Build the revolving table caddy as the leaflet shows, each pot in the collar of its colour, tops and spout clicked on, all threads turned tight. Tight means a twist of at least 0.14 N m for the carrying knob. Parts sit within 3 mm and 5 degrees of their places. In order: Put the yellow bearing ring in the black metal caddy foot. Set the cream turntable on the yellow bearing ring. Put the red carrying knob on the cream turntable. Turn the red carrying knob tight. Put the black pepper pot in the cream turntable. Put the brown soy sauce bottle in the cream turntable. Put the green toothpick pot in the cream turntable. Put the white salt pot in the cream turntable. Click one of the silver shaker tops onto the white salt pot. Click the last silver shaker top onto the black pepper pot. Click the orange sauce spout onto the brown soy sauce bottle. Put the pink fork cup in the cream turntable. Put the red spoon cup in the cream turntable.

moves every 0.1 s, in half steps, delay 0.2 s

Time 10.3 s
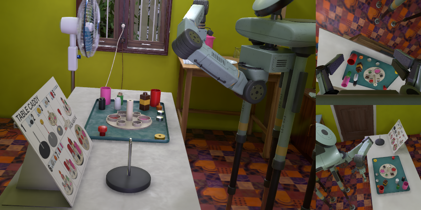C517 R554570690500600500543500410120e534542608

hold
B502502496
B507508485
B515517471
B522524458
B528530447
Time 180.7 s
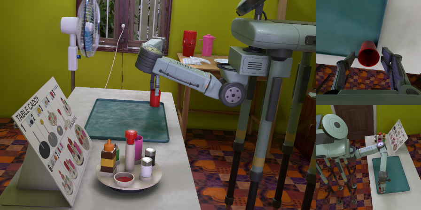C517 R508619702500600500484500599070e497561612

R500500500500500500460
R500500500500500500460
R500500500500500500460
R500500500500500500460
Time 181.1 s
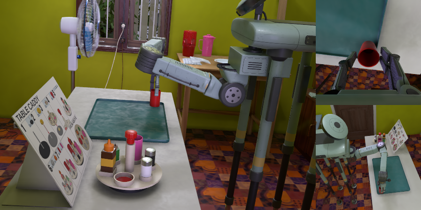C517 R508619702500600500484500599056e497561612

R500500500500500500490
R500500500500500500490
R500500500500500500490
hold
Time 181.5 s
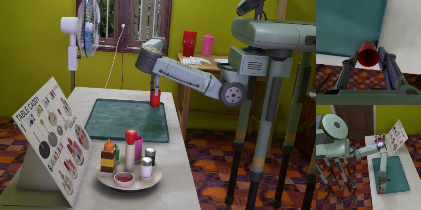C517 R508619702500600500484500599052e497561612

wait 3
R500476500
R500452494500498500500
R492438468500490500500
R484440437500482500500
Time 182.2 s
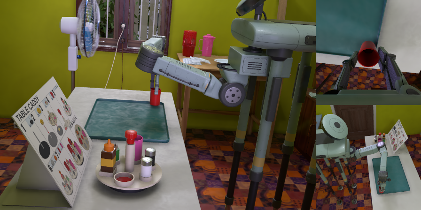C517 R508612700500600500482500598052e498559611

R479454414500476500500e514480416
R477468401498472499500e518488405
R476478399498470499500e523492402
R475482394498468499500e530494400
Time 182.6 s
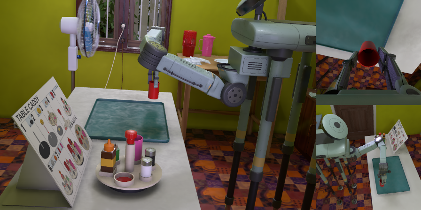C517 R503603681499600501464499593052e502554594

R474482392498468499500e537498400
R475482394499470497500
R475482396499470497500
R475482396498470499500
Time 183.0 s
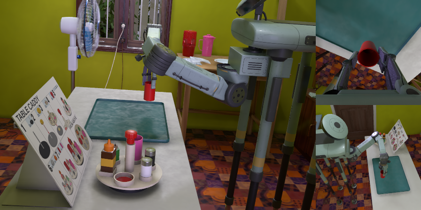C517 R498599658500600501443499582052e510553572

R475482396498470499500
R475482396498470499500e555508428
R475482396498470499500e554510434
R475482396498470499500e557508439
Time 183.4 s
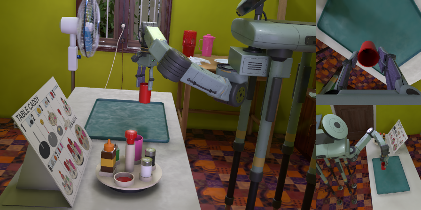C517 R493594634500600501425499567052e523554554

R475482396498470499500e559504446
R473482395498470499500e557506452
R475482396498470499500e554504459
R473480393498470499500e553504463
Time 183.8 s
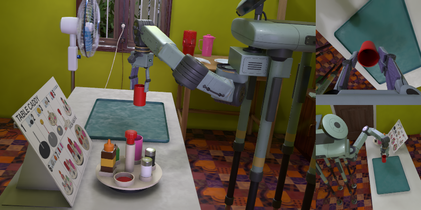C517 R489591614500600501414500550052e536556542

R475480396499470502500e548504470
R475482396499470502500e557484477
R475482396498470499500e558468486
R475480394498470499500e546476490
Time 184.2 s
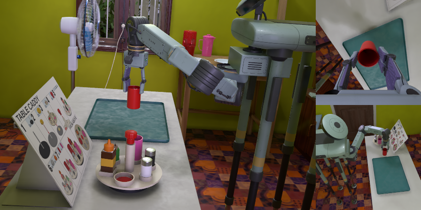C517 R484587591500600501404500529052e548555535

R474482398499470502500
R473482395499470502500
R473482393498470499500
R476482399498470499500
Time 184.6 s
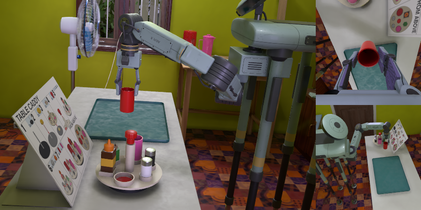C517 R478582567500600501400500506052e556552533

R474482398497470501500
R473482395497470501500
R475482396497470501500
R476480397497470501500
